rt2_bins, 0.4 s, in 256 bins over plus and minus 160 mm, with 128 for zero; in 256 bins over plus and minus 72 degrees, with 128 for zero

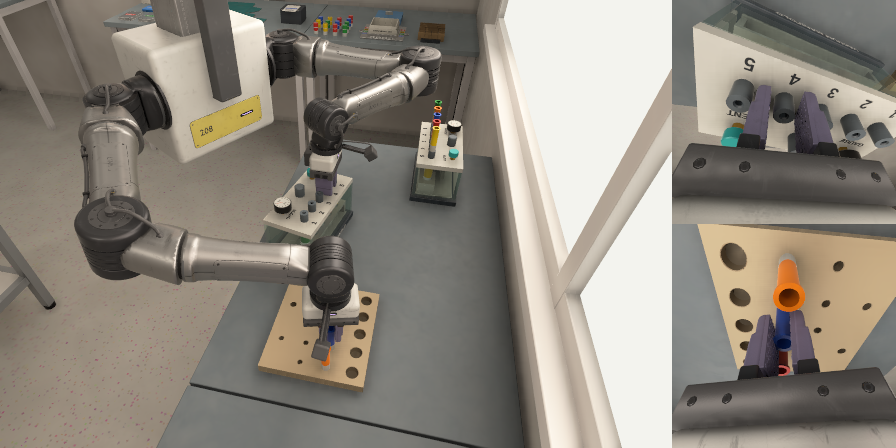R 627 -199 79, 0 0 -100, -70 -71 0, 15. L 374 56 142, -1 -1 -100, 48 -88 0, 26. Base. Camera 928 -518 739, -50 55 -67, 74 68 1

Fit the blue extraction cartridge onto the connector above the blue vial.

0 121 135 178 128 128 138 223 138 137 155 128 128 128 183 128 128 128
